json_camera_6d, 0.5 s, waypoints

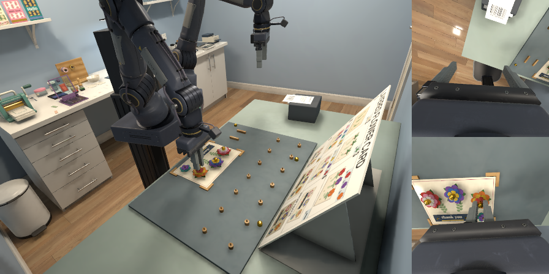R -23 87 747, 12 84 53, -56 50 -66, 12. L 246 -336 1024, 13 84 53, -36 54 -76, 110. Base. Camera 522, -13 -84 -53
{"right": {"position": [-0.023, 0.087, 0.747], "rotation": [0.818, 0.218, -0.532, -0.561, 0.504, -0.657], "gripper": 0.012}, "left": {"position": [0.246, -0.336, 1.024], "rotation": [0.924, 0.097, -0.369, -0.361, 0.538, -0.762], "gripper": 0.110}, "base": [0.000, 0.000, 0.000]}

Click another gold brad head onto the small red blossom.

{"right": {"position": [-0.022, 0.095, 0.752], "rotation": [0.818, 0.218, -0.532, -0.561, 0.504, -0.657], "gripper": 0.008}, "left": {"position": [0.246, -0.336, 1.024], "rotation": [0.924, 0.096, -0.370, -0.361, 0.538, -0.762], "gripper": 0.110}, "base": [0.000, 0.000, 0.000]}
